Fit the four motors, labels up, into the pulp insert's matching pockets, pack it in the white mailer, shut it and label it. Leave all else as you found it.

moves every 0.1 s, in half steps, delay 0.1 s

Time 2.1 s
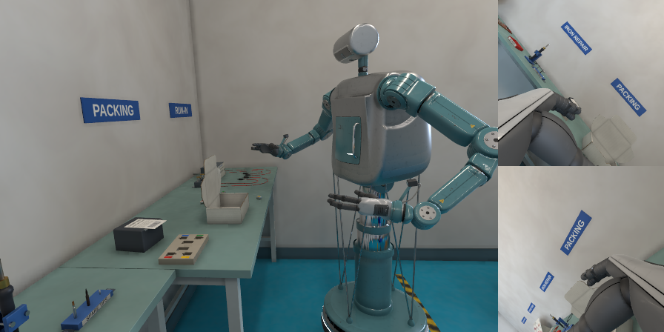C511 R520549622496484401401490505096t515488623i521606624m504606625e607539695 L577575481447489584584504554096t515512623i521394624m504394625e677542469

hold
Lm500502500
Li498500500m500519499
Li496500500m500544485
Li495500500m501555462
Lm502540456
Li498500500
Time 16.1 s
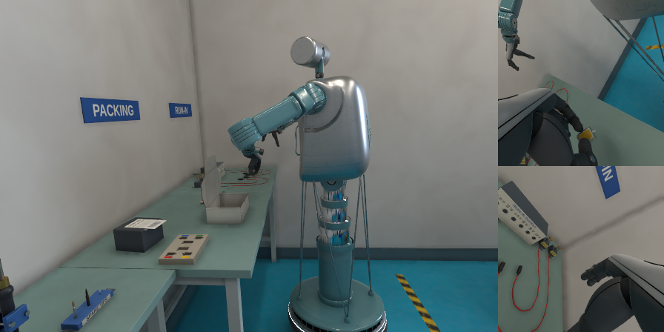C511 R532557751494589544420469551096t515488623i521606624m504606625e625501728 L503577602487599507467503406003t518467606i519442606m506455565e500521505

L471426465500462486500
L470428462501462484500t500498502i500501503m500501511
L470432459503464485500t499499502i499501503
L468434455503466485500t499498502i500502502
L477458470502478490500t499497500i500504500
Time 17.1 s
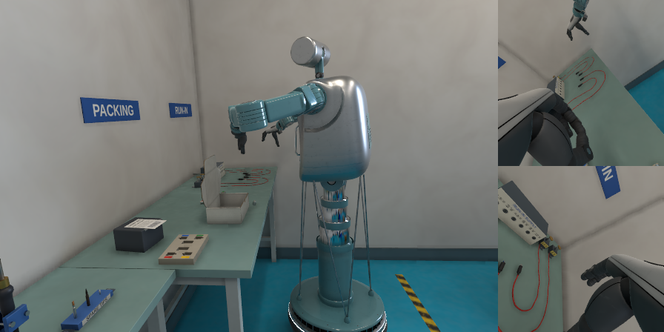C511 R532557751494589544420469551096t515488623i521606624m504606625e625501728 L493553589501600507509507401000t517460606i519448608m506456574e507509492

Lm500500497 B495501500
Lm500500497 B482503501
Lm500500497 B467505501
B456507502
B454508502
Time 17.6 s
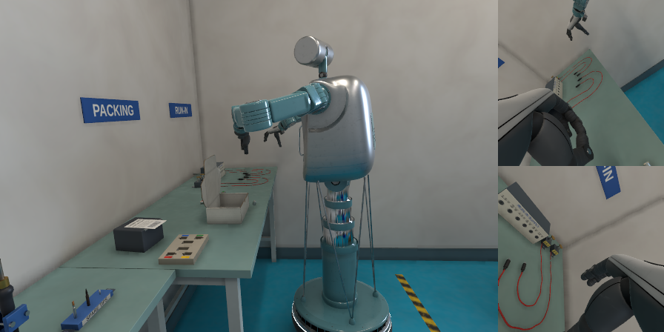C511 R540557746494589544420469551096t515488623i521606624m504606625e635501722 L502553584501600507509506401000t518460606i520449607m506456569e518509485

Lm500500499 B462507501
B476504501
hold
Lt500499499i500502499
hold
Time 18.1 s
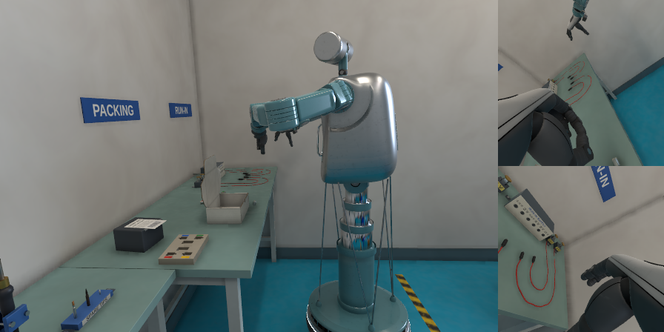C511 R552557737493589544420469551096t515488623i521606624m504606625e645501715 L515553575501600507510507401000t518460606i520449607m506456568e529509478

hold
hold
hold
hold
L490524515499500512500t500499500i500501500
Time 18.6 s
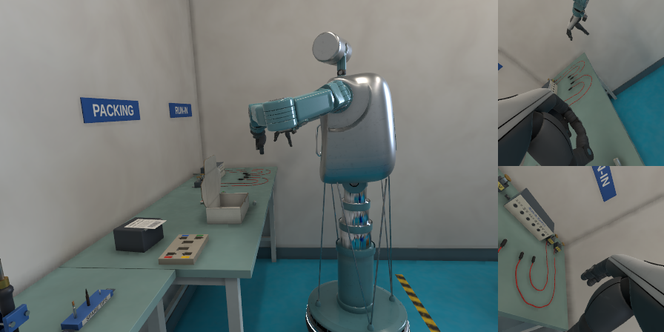C511 R551557738494589544419469551096t515488623i521606624m504606625e644501716 L514553576501600507509507401000t518461606i519449607m506456568e528509478

L478550531500502524500t500505501i499494500m500500502
L463564545503502531500t499512502i498484501
L455568554505500535500t499517501i498481500m500500502
L455574557504500539500i498484500m500500502
L465580554503500541500t500508501m500500504
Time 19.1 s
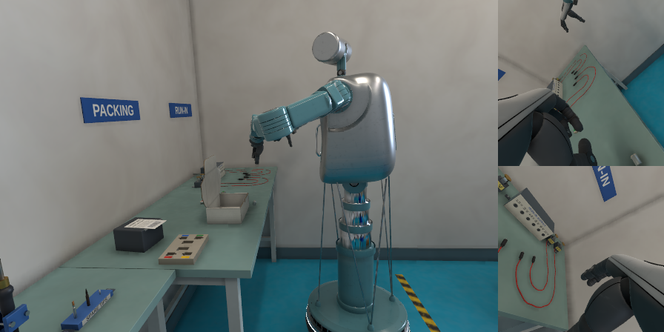C511 R551557738494589544419469551096t515488623i521606624m504606625e644501716 L505568587477597509507510401015t517474607i517432608m506456570e524521488

L490588539497502539500t500503500i499497500
L518594520490502539500t500501499
L542590495485500538500
L555580477486500537500
L546568469489502534500
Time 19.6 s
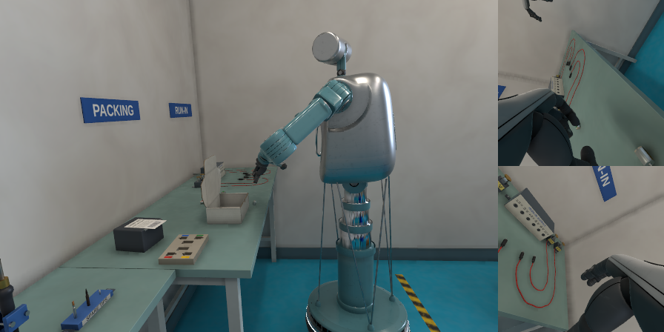C511 R551557738494589544419469551096t515488623i521606624m504606625e644501716 L507591592445584503502505400022t517479606i516427608m506456574e532541494

L530558472492504529500
L514536483496502517500
L505512493498500506500
L500502500499500502500
hold
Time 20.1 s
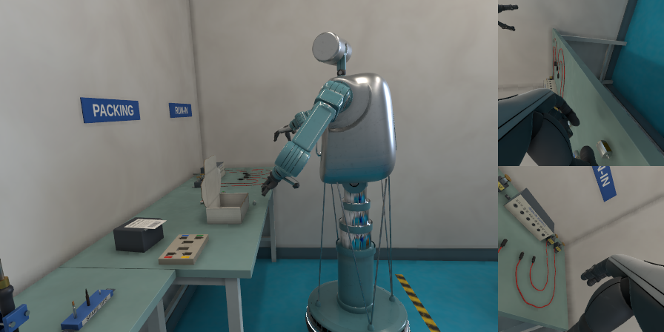C511 R551557738494589544419469551096t515488623i521606624m504606625e644501716 L512600587432573500500500400022t517479606i516427608m506456574e538546493

L497502500
L487514498500504500500
L475528497500510500500e490488498
L469534495500510500500e487488501
L468534497500508500500
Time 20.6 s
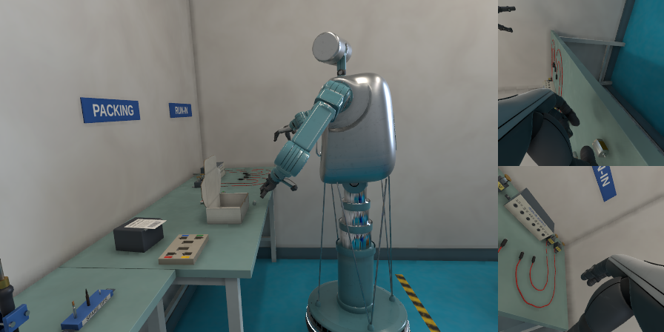C511 R551557738494589544419469551096t515488623i521606624m504606625e644501716 L508605587432573503496500400022t517479606i516427608m506456574e537545493

L474530499
L480522501
L489512502
hold
hold
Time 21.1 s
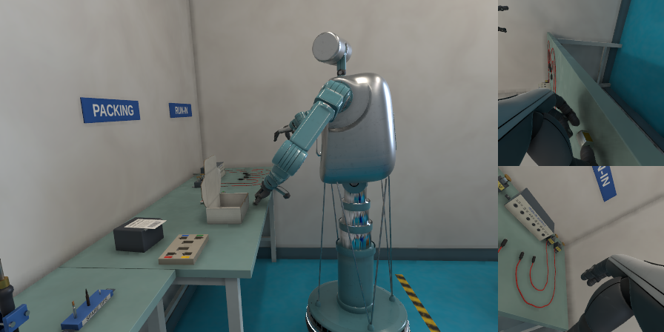C511 R551557738494589544419469551096t515488623i521606624m504606625e644501716 L503610587432573505493500400022t517479606i516427608m506456574e536545494

hold
Lt501495500i501505500
hold
Li501505500
Lt500498500i500505500
Li501505500
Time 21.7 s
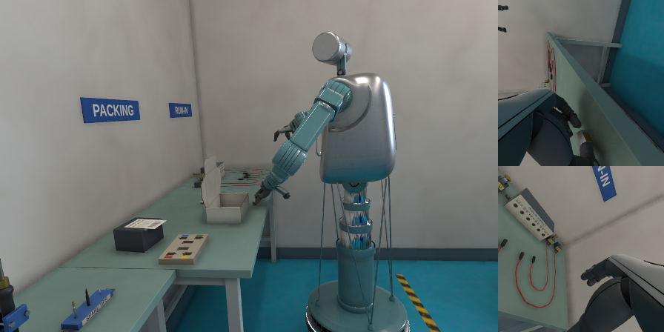C511 R551557738494589544419469551096t515488623i521606624m504606625e644501716 L503610587432573505493500400015t517474606i517433608m506456574e536545494

Lt500498500i501505500
Lt500497500i500505500
Lt500496500i500505500
Lt500501500i500501500
Lt500498499i500502498m500500499
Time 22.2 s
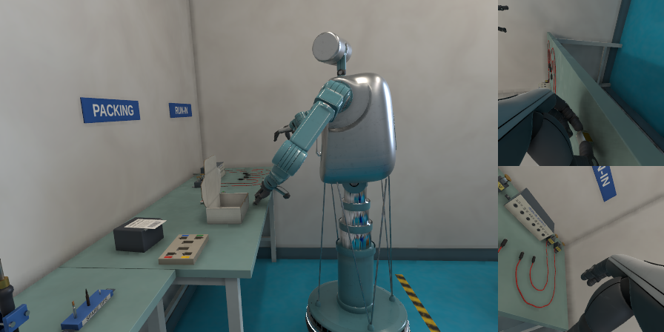C511 R551557738494589544419469551096t515488623i521606624m504606625e644501716 L503610587432573505493500400010t517472607i518438609m506456574e536545494

L498502499t501496498i501504497m500500497
Lt501495497i501505497
Lm500500497
Lt500496498m500500497
Lm500500497
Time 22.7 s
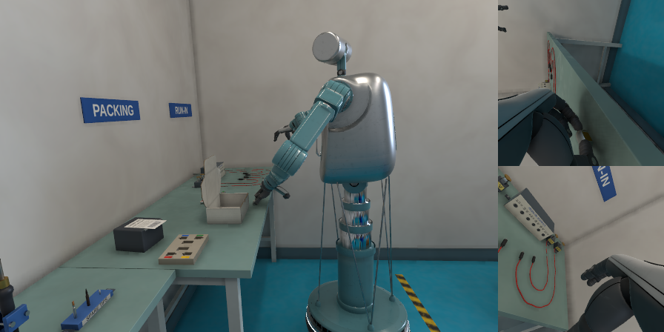C511 R551557738494589544419469551096t515488623i521606624m504606625e644501716 L503610587432573505493500400009t518471606i518438608m507456570e536545494

Lm500500497
hold
L499498504501496496500m500500497
L498492510502488487500
L496488517502482480500m500500497
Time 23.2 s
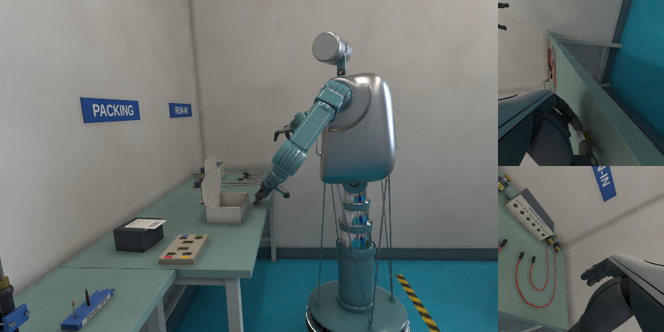C511 R551557737494589544419469551096t515488623i521606624m504606625e644501716 L503610587434575503495500400009t517471607i518438608m507456566e536545494

L496490519504478473500
L496494519503476471500
L496496519503474471500m500499499
L495494521503474471500
L495496521503474471500
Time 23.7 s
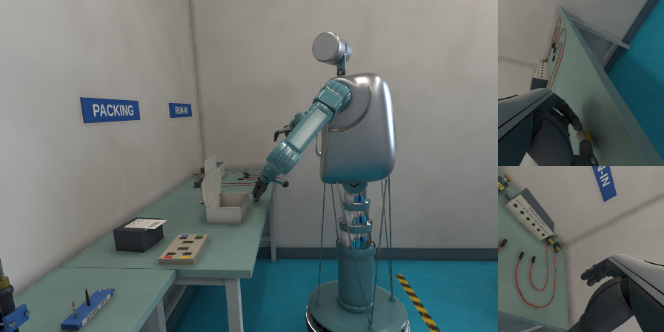C511 R551557738494589544419469551096t515488623i521606624m504606625e644501716 L503609592458590493520501402009t517471607i518438608m507455563e531546502

L495496521507474473500
L496498519511474474500
L496500517512476472500
L495500518514476473500
L495498518513474475500
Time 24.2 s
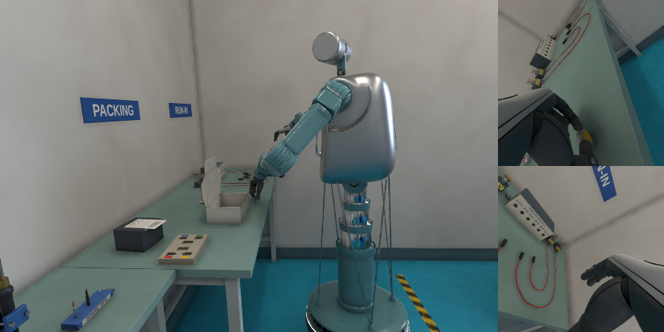C511 R551557738494589544419469551096t515488623i521606624m504606625e644501716 L503608597482598493541502409010t517471607i518438608m507455563e530547507

L497500518513474475500
L497500518514474476500
L496500517516474477500
L496500517519476477500
L497502518520476478500e506508502
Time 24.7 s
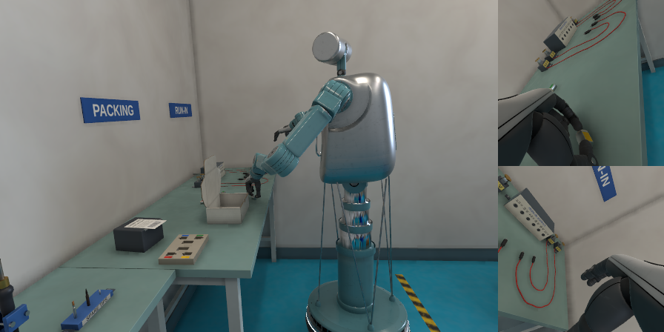C511 R551557738494589544419469551096t515488623i521606624m504606625e644501716 L503608603507599507563501423010t517471607i518438608m507455563e531550510

L496502517521474481500
L497502515521474481500
L497502515521474481500
L499502516523474482500
L499502516524474483500
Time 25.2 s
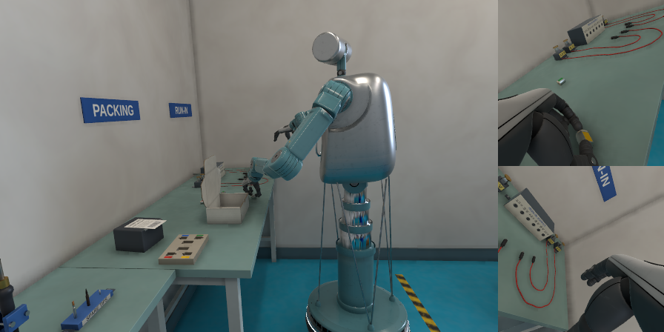C511 R551557738494589544419469551096t515488623i521606624m504606625e644501716 L502609608521593530580501440010t517471607i518438608m507455563e535554510

L499504516525476486500
L500504517525476488500
L499506516527474490500
L499506516528474488500
L500506517528474488500
